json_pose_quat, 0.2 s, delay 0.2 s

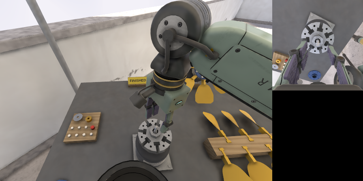R 414 -84 267, 0 0 -100, -91 -42 0, 49. Base. Camera 239 -6 558, 72 -5 -69, -7 -100 0
{"arm": {"position": [0.414, -0.084, 0.267], "rotation": [0.000, 0.841, -0.541, -0.003], "gripper": 0.049}, "base": [0.000, 0.000, 0.000]}

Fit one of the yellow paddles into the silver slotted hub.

{"base": [-0.024, -0.018, -0.092]}
